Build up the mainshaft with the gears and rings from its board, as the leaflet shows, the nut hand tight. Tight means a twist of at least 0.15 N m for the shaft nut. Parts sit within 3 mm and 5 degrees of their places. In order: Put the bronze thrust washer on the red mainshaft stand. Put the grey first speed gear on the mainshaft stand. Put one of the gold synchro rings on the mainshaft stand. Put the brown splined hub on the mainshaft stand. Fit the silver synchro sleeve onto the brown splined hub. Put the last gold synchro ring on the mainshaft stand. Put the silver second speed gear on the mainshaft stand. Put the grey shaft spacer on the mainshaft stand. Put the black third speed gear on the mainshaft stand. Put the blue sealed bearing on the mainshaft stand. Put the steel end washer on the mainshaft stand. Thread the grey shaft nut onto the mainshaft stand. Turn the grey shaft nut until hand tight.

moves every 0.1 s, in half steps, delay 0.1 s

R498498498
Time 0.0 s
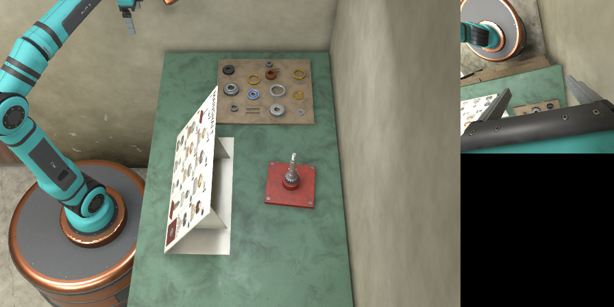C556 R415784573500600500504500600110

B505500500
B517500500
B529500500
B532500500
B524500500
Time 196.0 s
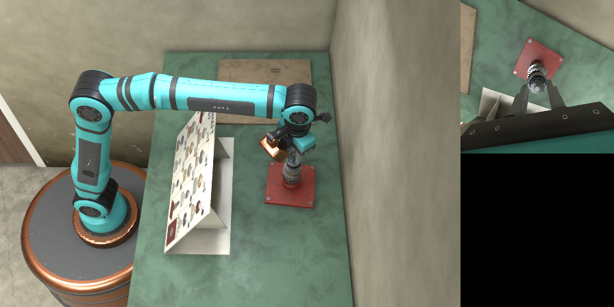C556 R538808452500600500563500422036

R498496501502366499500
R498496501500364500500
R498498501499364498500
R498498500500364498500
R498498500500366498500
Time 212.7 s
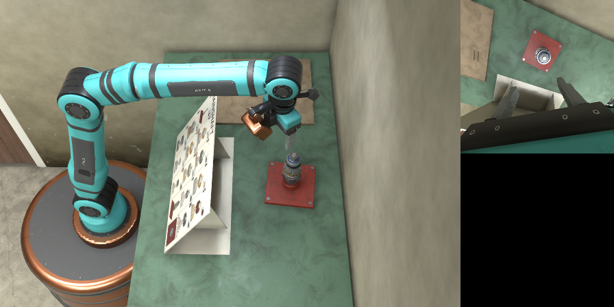C556 R527785453500600500551500414078

hold
hold
hold
hold
hold
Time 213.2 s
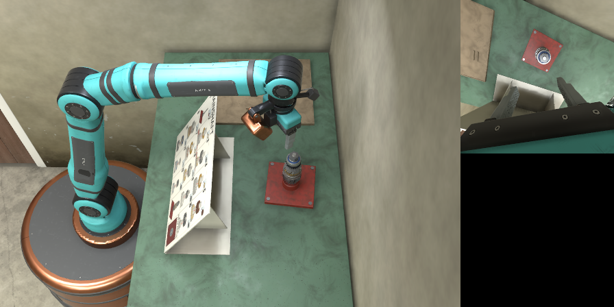C556 R527785453500600500551500414078

done
